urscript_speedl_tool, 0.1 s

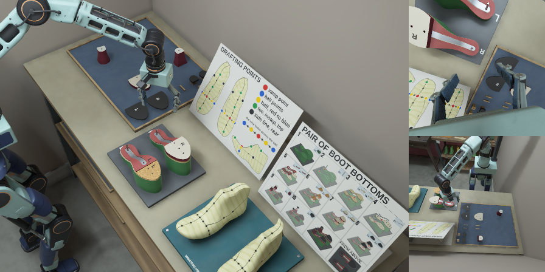R -150 1180 1116, 0 100 1, -96 0 28, 105. Base. Camera 1323, 1 77 64, 100 -1 0

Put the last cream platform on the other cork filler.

speedl(in_tool([-0.168, 0.113, 0.017, -0.04, 0.01, -0.70]), a=5)
rq_move(77)
set_base([0.000, 0.000, 0.00])
